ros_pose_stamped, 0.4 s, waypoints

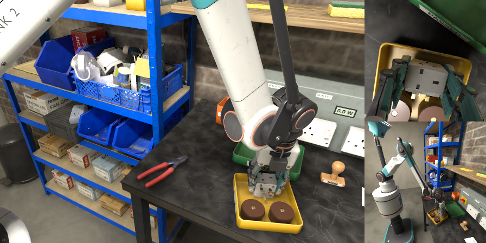R 576 -338 -11, 16 6 -99, 35 -94 0, 55. Camera 28 -362 493, 75 38 -54, 46 -89 2
pose: {position: {x: 0.5765, y: -0.3380, z: -0.0114}, orientation: {x: -0.981, y: -0.176, z: -0.085, w: 0.017}}
gripper: {position: 0.0551}

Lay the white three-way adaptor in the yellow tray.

pose: {position: {x: 0.5763, y: -0.3379, z: -0.0141}, orientation: {x: -0.981, y: -0.177, z: -0.085, w: 0.015}}
gripper: {position: 0.0782}
